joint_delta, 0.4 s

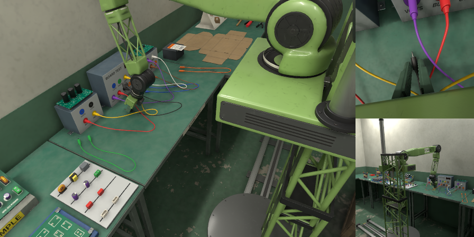R joints 9 79 118 -10 -46 -6, 770 -78 5, 49 5 -87, 11 -99 0, 17. Torso joints 979. Base. Camera 36 645 790, 39 -65 -65, -88 -48 -5

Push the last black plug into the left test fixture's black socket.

R500502496500501500483 B500500500
